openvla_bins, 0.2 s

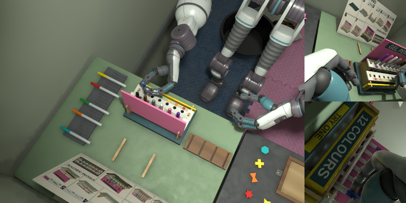R -21 -58 1108, -89 41 -18, 45 84 -31, 12, tips 21 41 153, 29 74 154, 6 73 155. L 318 12 1051, -65 -38 66, 51 -86 0, 40, tips 21 -28 153, 30 -88 155, 6 -88 154. Camera 1147, -1 -37 -93

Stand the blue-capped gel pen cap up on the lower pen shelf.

128 128 128 128 128 128 50 128 125 128 128 132 128 128 131 128 128 128 128 128 128 128 86 128 128 128 128 128 128 128 128 128
